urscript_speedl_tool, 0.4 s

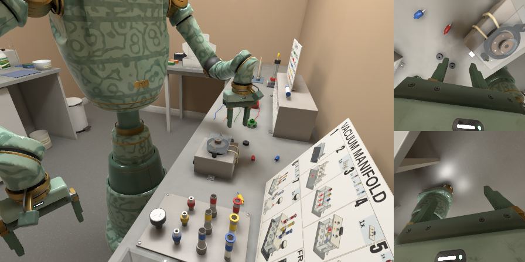R -326 446 319, 0 100 0, -71 0 -70, 110. L 155 351 702, 1 100 0, -98 0 -22, 50. Base. Camera 1282, 1 48 88, 100 -2 0

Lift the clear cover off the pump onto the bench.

speedl(in_tool([0.000, 0.000, 0.000, 0.00, 0.00, 0.00]), a=5) # right
rq_move(0) # right
speedl(in_tool([0.129, 0.184, -0.018, 0.01, 0.01, 1.09]), a=5) # left
rq_move(139) # left
set_base([0.000, 0.000, 0.000])
